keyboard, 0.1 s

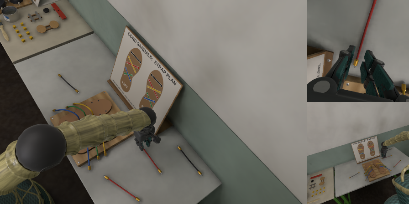R 47 1157 559, 1 100 0, -82 0 -57, 24. Base. Camera 1206, 7 82 57, 100 -8 0

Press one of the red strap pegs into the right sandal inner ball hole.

> d1 f7 s1 q1
